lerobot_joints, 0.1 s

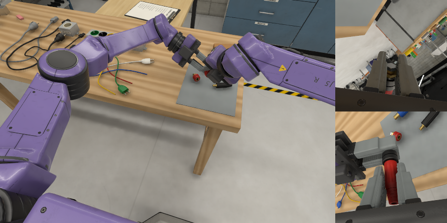R joints 102 30 86 104 48 72 84, 577 15 186, 59 32 -74, -19 -84 -51, 21. L joints 93 20 74 48 143 86 5, 629 21 148, -16 -88 -45, 45 -47 76, 18. Torso joints 673. Camera 120 20 576, 56 16 -81, 28 -96 0
{"right_j1.pos": 102.4, "right_j2.pos": 29.6, "right_j3.pos": 85.5, "right_j4.pos": 103.7, "right_j5.pos": 47.8, "right_j6.pos": 71.9, "right_j7.pos": 84.1, "right_grip.pos": 22, "left_j1.pos": 92.7, "left_j2.pos": 20.5, "left_j3.pos": 73.6, "left_j4.pos": 47.5, "left_j5.pos": 142.5, "left_j6.pos": 85.7, "left_j7.pos": 4.7, "left_grip.pos": 19, "t1.pos": 673.1}

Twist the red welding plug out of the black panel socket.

{"right_j1.pos": 108.6, "right_j2.pos": 23.3, "right_j3.pos": 80.6, "right_j4.pos": 98.9, "right_j5.pos": 51.5, "right_j6.pos": 78.0, "right_j7.pos": 68.6, "right_grip.pos": 0, "left_j1.pos": 92.7, "left_j2.pos": 20.6, "left_j3.pos": 73.6, "left_j4.pos": 47.6, "left_j5.pos": 142.5, "left_j6.pos": 85.8, "left_j7.pos": 4.6, "left_grip.pos": 0, "t1.pos": 673.2}
